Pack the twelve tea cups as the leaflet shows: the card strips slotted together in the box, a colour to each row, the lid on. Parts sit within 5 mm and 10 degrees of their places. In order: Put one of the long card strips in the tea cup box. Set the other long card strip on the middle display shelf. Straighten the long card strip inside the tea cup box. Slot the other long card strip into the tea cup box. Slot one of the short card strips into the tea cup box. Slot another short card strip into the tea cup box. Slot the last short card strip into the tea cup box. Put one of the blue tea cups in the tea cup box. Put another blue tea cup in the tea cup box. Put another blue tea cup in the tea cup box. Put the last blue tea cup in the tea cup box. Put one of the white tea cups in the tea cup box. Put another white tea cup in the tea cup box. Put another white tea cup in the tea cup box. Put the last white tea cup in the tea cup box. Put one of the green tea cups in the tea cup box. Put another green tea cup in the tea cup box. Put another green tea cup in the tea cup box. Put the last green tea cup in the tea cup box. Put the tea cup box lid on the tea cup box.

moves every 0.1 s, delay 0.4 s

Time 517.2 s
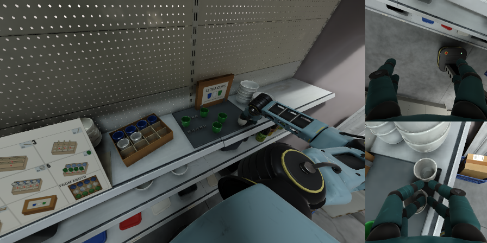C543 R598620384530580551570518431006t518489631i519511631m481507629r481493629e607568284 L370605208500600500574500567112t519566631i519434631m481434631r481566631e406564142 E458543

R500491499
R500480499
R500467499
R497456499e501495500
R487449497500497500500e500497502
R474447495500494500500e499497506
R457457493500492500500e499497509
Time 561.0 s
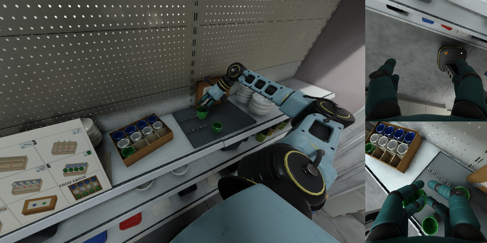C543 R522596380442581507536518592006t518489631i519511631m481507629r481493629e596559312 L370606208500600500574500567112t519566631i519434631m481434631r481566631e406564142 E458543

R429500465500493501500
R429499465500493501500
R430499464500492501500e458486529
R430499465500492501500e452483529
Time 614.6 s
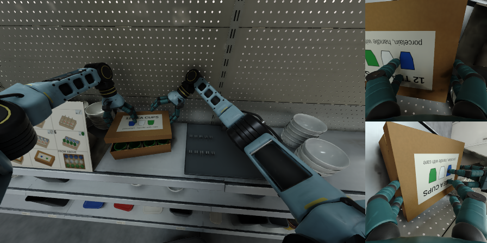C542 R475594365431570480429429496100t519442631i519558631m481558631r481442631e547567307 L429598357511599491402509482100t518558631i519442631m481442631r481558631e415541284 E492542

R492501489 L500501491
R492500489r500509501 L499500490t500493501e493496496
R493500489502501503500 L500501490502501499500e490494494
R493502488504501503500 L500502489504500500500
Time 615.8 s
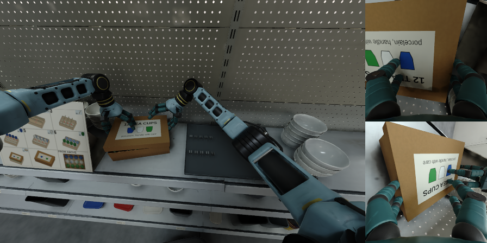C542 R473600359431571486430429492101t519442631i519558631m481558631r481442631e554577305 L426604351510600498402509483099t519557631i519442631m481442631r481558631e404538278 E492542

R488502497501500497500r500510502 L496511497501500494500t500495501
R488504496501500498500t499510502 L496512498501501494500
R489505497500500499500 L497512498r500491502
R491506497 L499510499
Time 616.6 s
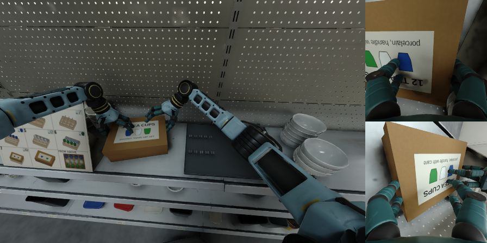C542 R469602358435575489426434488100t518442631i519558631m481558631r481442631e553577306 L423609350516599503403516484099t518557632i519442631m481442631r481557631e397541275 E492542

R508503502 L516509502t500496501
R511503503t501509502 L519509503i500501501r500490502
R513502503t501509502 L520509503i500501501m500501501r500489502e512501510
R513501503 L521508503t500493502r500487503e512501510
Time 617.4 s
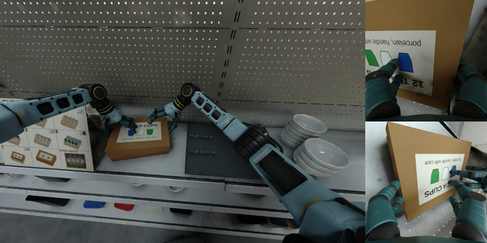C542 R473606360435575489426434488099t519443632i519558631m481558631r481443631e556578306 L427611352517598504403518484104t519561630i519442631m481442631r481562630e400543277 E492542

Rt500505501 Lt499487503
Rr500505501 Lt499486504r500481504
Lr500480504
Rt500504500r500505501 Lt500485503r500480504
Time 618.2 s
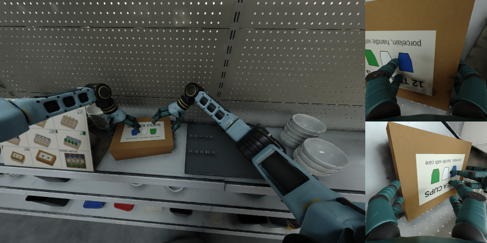C542 R477606360435575489426434488099t519443632i519558631m481558631r481443631e558579306 L430611353517598503403517484104t518561631i519441631m481441631r481561630e402542279 E492542

R496493500500501502500 L503501500t500491502
R495492499t500505502 L501498499500500500500r500486503
R493491498500501502500 L499496499
R492490498 L498494499500501501500r500486503
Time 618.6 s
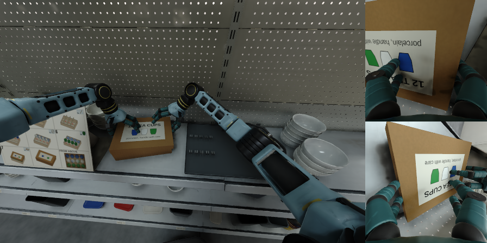C542 R476605360435575489426434488100t518442631i519558631m481558631r481442631e558579306 L430611353517598503403517484104t519562630i519442631m481443631r481562630e402542279 E492542

Rr500507502 L498494499t500492502m500507502r500487503
Lt500493502i500506501m500506501r500489502
Rt500508502r500508502 Lt500496502i500501501m500502501r500493502
Rr500509502 Li500502501r500492502
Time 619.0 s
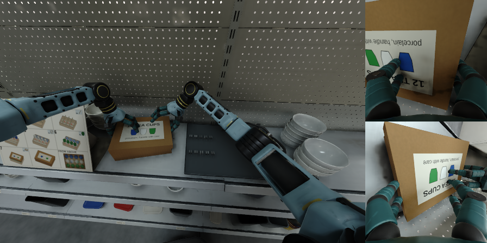C542 R475604360434575489426434489102t518440631i519558631m481558631r481441631e557578305 L429610352518598503403518484102t519561630i519443631m481443631r481561630e401542277 E492542

Rt500509502 Lt500495501i500503501m500504501r500491502
Rr500509502 Lt500491502i500509502m500511502r500485503
Rt500509502r500509502 Lt500486502i500516502m500518502r500478503
Rt500510502r500510502 Lt500485503i500518502m500520502r500476503
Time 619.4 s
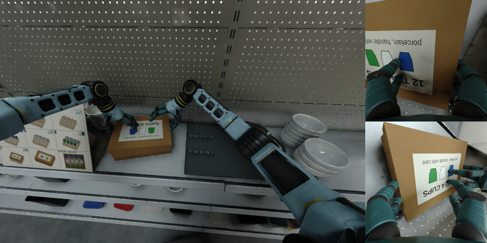C542 R474602360434575490426434489102t518440631i519558631m481558631r481440631e556578306 L428609352518598503403518485101t519561631i519444632m481443632r481561630e401541277 E492542

Lt500487502i500514501m500515502r500478503
R496498498 L503501498499500501500t500491502i500507501m500506501r500484503
R495498498499500502500t501511502r500511502 L502501498t500494501i500502500m500501500r500489502
R494498498 L501501498498500501500t500496501i500499500m500499500r500491502
R493499497499500501500 L500502498t500497500i500497499m500497499r500493501
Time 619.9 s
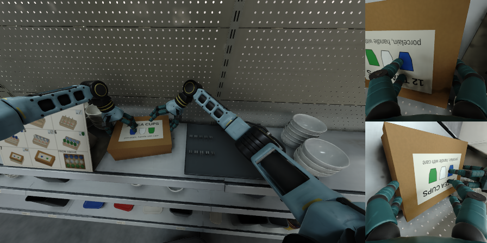C542 R474602360434575490426434489102t518440631i519558631m481558631r481440631e556578306 L428609352518598503403518485093t519558631i519449633m481450633r481559631e401541277 E492542

R492499497t500511502r500511502 L499502498t500498501i500496500m500496500r500495501
R492499497 L499503497499501500500t500499500i500496499
R492500497 L499504497i500496500m500496500r500496501
R492500497500501500500t500511502 L499505497r500495501
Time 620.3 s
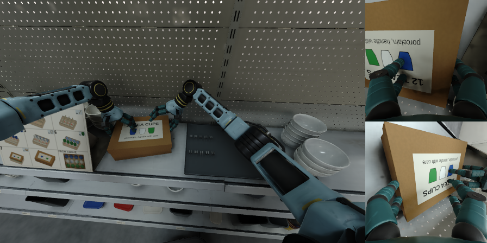C542 R474602360434575489426434489102t519441631i519558631m481558631r481441631e556577306 L428609352518598503403518484092t519558631i519450633m481450633r481558631e401541277 E492542

R492500497r500511502 L499506497500500499500t500497501i500499500m500499500r500493501
R492501497r500511503 L499506497t500496501i500502500m500501500
R491501497500500500500t499511502 L498507498i500503500m500502500r500492502
R491501497 L498508498500501499500
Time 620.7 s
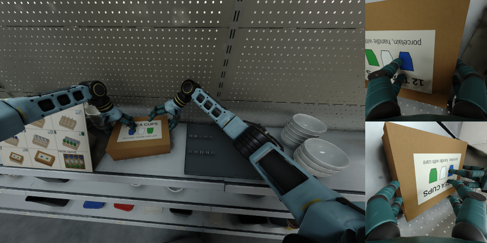C542 R473602360435575489426434489100t519442631i519558631m481558631r481442631e554577306 L427609352518598502403518484097t519560631i519447632m481446632r481560631e401542277 E492542

R491501497500500500500 L498509498500501498500i500502500m500501500r500494502
R491502497r500511502 L498509498t500498501i500501500m500500501r500495501
Rt500511502 Li500500501
Lm500500501r500496501
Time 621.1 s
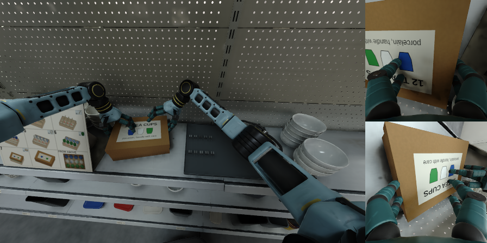C542 R471603360436576489424435489100t519442631i519558631m481558631r481442631e553576306 L426610352519598502403519484099t519559631i519445632m481445632r481559630e399543277 E492542

R493500498 Lt500498500
Lt500496501i500506501m500505501r500492502
Rt501511502 Lt500494501i500511501m500509501r500489502
Li500508501m500508501
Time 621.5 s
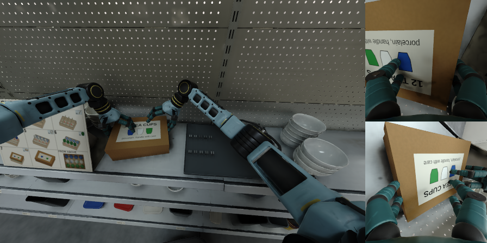C542 R471604360438577490423437489100t518442631i519558631m481558631r481442631e551576307 L425611353521598503403521485100t519560631i519443631m481444632r481559630e398544277 E492542

L501507498t500496501i500505501m500505501r500492502
R496499498r500512502 L503506498t499500500i500499500m500498500r500498501
R498499498 L505506498
R501500499t500511503 L508506499t500499500
R504499500 L511506500
R507498500 L514505500i500501500m500501500r500494501
R510498500 L517505500t500495502i500502501m500502501r500492502
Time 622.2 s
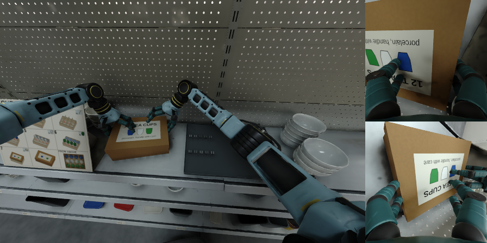C542 R471604360438577490423437489100t519442631i519558631m481558631r481442631e551576306 L425611353521598503404522485100t519559631i519443631m481444631r481559631e398544276 E492542

R512498501 L519505500t500493503i500503501m500503501r500490503
R514498501t500509501r500509501 L520505501i500502501m500502501
R513498501t500508501r500508501 L520505500t500490503i500505502m500505502r500485504
R510498501t500507501r500507501 L518505500t500488503i500507502m500507502r500483504
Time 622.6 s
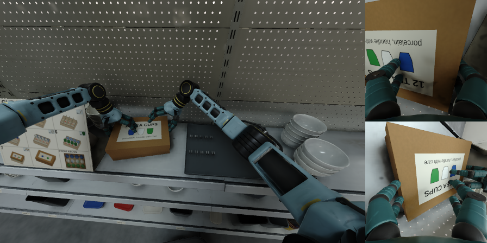C542 R473604360437577489424436489099t519443632i519558631m481558631r481443631e554577306 L427611353521598503404521485104t519563630i519443631m481443631r481563630e400544277 E492542

R506496500r500506501 L513503499e508499506
R503495500t499502500r500502500 L508500499i500507501m500507501
R500493499t499501500r500501500 L505498499
R499492499500500500500t499500500r500499500 L504496499m500508501
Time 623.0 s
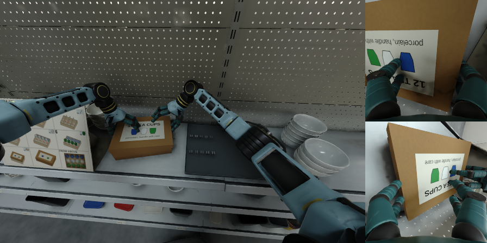C542 R477604360437577489424436489097t519445632i519558631m481558631r481445632e557578306 L431611353521598503403521485104t518565630i519445632m481444632r481565629e402544278 E492542

R500493498t500498499r500497500 L503496498500500499500i500507501
R501494498t501495499r500495499 L503496498t500494501
L503497498r500491501
Rr500497499 L503498498i500502500m500502500
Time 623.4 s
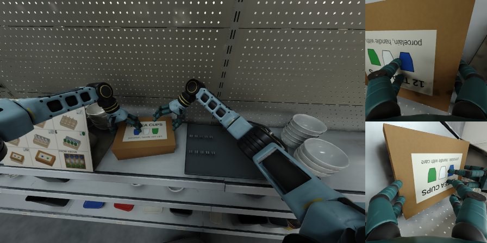C542 R478602360437577489424436489095t518447632i519558631m481558631r481447632e558577306 L433611353521598502403521485100t518562630i519446632m481445632r481562630e403543279 E492542

Rt500498500 Lt500498500i500500499m500500499r500495500
R501499499 Lt500501499i500495499m500496499r500501500
Lt500500499i500497499m500497499r500501499
Lt500503500i500494500m500494500r500504500
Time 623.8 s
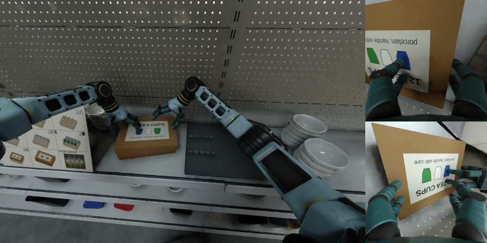C542 R478601360437577489424436489099t519444631i519558631m481558631r481444631e558576306 L433610353521598502404521485087t519555632i519451633m481451633r481554632e403542278 E492542

Li500495500m500495500r500504500
Lr500504500
hold
Lm500499500r500503500
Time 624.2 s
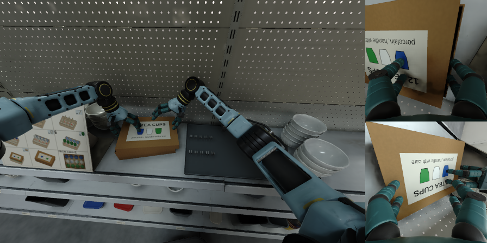C542 R477600360437577489424436489101t519442631i519558631m481558631r481443631e557576306 L434610353521598502404521485088t519554631i519449632m481449632r481551632e403542278 E492542

R507500500500500502500 L500499499499500502500i500499499
R516500501499500506500 L499497498499500504500m500499499
R525500503499500509500 L499496498499500507500
R530501504499500511500 L500494498500500508500t500502499i500498499m500498499r500502499
R526505503499500510500 L500494498500500508500i500498500
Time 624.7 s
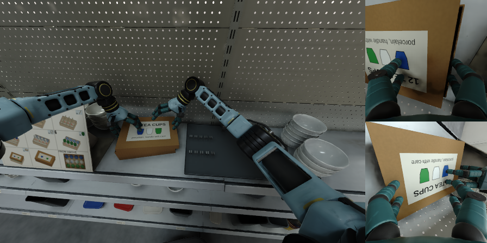C542 R477600360437577489424436489101t519441631i519558631m481558631r481443631e557576306 L434610353521598502404521485096t519556632i519445632m481445632r481554632e403542278 E492542

R517507501 L500495498500500507500
R508506500
R502503499
hold
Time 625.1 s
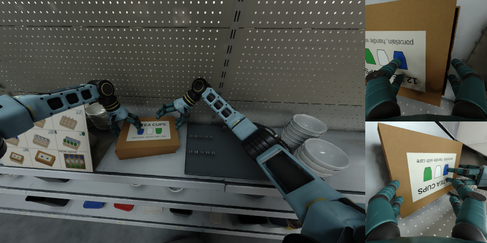C542 R483600361431572489429430490101t519441631i519558631m481558631r481442631e563579305 L433609353516599501402516485097t519557632i519444631m481444631r481557632e404541279 E492542

hold
hold
R500509498 L503500499500500501500
R499517497 L506500500500500502500
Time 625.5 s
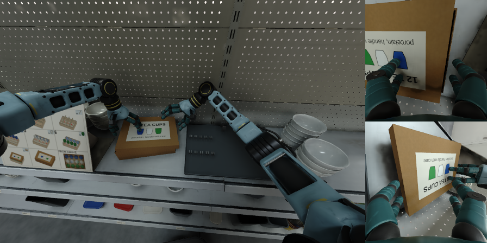C542 R487602362427567488433426490101t519441631i519558631m481558631r481442631e565582304 L433608353510599501402510485100t519558631i519442631m481443631r481558631e405540279 E492542

R497517497 L507500500
R496510497 L508500500
R495503497 L507500500500500501500
R494500497 L507500499
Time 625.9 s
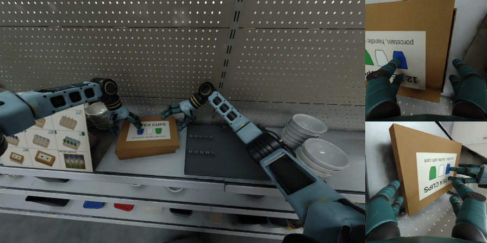C542 R487604362427568488433426490101t519441631i519558631m481558631r481442631e565582304 L433608353509600501402509485100t519558631i519442631m481443631r481558631e406540279 E492542

R493499497 L507500499
R493498498 L507500499
R493498498 L508500500
R494498498 L508500500
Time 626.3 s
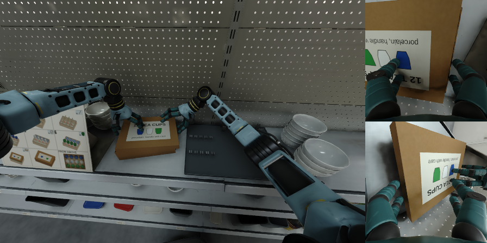C542 R486607361427568488433426490101t519441631i519558631m481558631r481442631e565584303 L435608353508600501402508485100t519558631i519442631m481443631r481558631e407540280 E492542

R495499497t500502500
Rr500502501 Lt500497501
Rt500504500r500503501 Lt500495502r500495502
Rt500505501r500504502 Lt500494502r500494502
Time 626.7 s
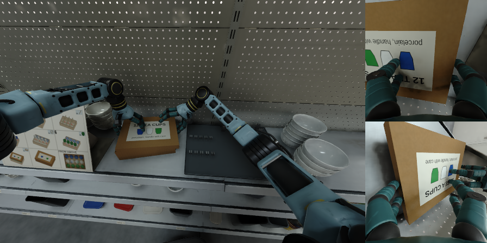C542 R484607361427568488433426490102t519440631i519558631m481558631r481440630e563584303 L437608354507600501401507485102t519560630i519442631m481443631r481560630e408540281 E492542

Rt500506501r500505502 Lt500493502r500493502
Rr500506502 Lt500493502r500492502
R498499498t500507502r500507502 Lt500492502r500491502
R496498498r500507502 L504499499t500492502
R495496498t500507502r500508502 L505498499500500499500t500491502r500491502
R494493497500500500500t499508502 L504497499500500498500t500491502r500490502
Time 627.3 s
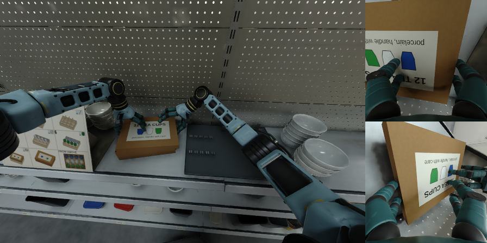C542 R483607361428568488432427490103t519440630i519558631m481558631r481439630e563583303 L438608354507600501401507485103t519561630i519442631m481443631r481561630e409540282 E492542

R493491497500499499500r500509502 L502496498500500497500t500490502
R491490496501499499500t500509502 L500496498501500496500r500489503
R489490496501499499500t500510503r500510503 L498497498501500495500t500489502r500489503
R488491496501500499500t500511503r500511503 L497498498r500488503
R488492496500500499500r500512503 L496498498501500496500
R489494496t500512503r500513503 L498499498t500489503r500488503
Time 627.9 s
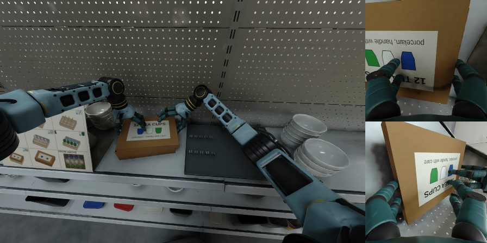C542 R483606361429570488431428490103t518439630i519558631m481558631r481439630e562582304 L438608354508600501402508484103t519561630i519442631m481443631r481561630e409540281 E492542

Rt500513503r500514503 L499499498t500488503r500487502
R493497497
R494498497500500502500t500513503r500514503
Rt500513503r500514503 Lt500488502r500487502
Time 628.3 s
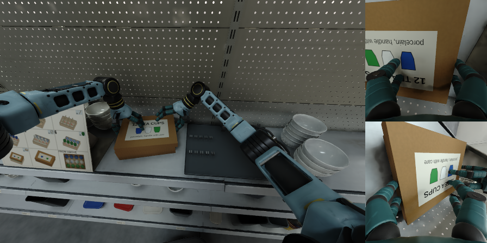C542 R481603361432572489429431489103t518439630i519558631m481558631r481438630e561580305 L436607354511599501402511484102t519560630i519442631m481443631r481560631e406540280 E492542

Rt500514503r500515503
hold
Rr500515502
Rt500514502 Lr500487503
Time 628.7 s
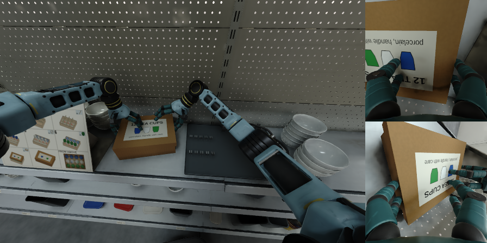C542 R480603361433573489428432489102t519440631i519558631m481558631r481440631e560579305 L434607353512599502402512484101t519559631i519442631m481443631r481559631e405540279 E492542

R493499497 L504499499t500488502r500486503
R492499496r500514502 L503499498
R490499496 L501499498t500487502
R489499496 L501500498
R489499496 L500500498r500486502
R489499496r500514503 L500500498500500498500r500486502
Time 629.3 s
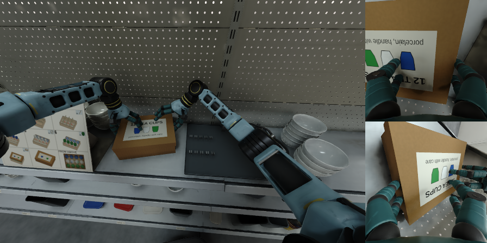C542 R479603361433574489427432489100t519442631i519558631m481558631r481442631e559579305 L434607353512599502402512484101t519559631i519442631m481443631r481559631e405540279 E492542

R489499496 L500501498
R489500496 L501501498
R489500495500500502500 L501501498
R489500495t499513503 L501501498500500498500
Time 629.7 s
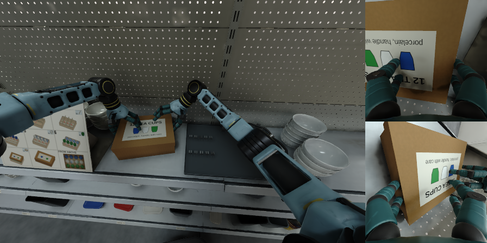C542 R478603360433574489427432489100t519442631i519558631m481558631r481442631e558579305 L433607353512599502402512484100t519558631i519442631m481443631r481558631e404540279 E492542

R489500495 L501502498
R489500496t500513503 L501502498
R489501496 L501502498
R489501496500500503500 L501503498501501498500
